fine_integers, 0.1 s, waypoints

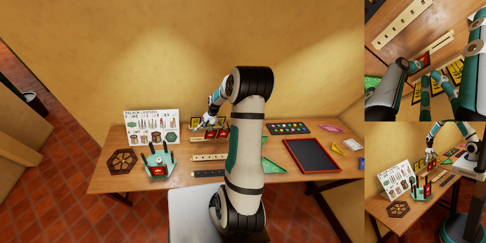R 579 -87 1052, 1 1 -100, 100 -7 1, 23, tips 0 -19 147, 110 -36 132, 11 16 147, -12 16 147, -112 -36 130. Base. Camera 20 176 1816, 64 -8 -76, -13 -99 0
57858,-8684,105181,22939,21451,133,2259,0,-1895,14691,11039,-3570,13151,1124,1570,14691,-1157,1584,14717,-11219,-3620,12971,0,0,0

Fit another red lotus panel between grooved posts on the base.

59101,-10879,104503,22356,21564,406,2319,0,-1966,14631,11264,-3732,12894,1064,1531,14678,-1143,1528,14718,-11174,-3588,13001,-4,-37,-1
